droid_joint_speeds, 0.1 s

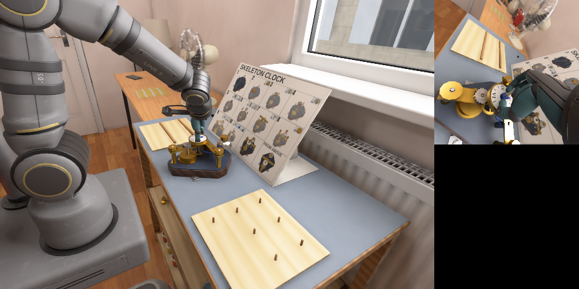R joints 8 0 16 129 51 37 -89, 400 135 94, 0 0 -100, 53 85 0, 10, tips 14 23 91, 15 55 92, 5 37 62. Torso joints 450. Base. Camera 154 -435 428, 41 76 -50, 88 -47 1

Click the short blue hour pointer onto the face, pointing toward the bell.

[0.00, 0.00, 0.00, 0.00, 0.00, 0.00, 0.00, 0.97, 0.000, 0.010, 0.000, 0.000, -0.015, 0.000, 0.000, 0.000, 0.000, 0.000, 0.000, 0.000, 0.00]
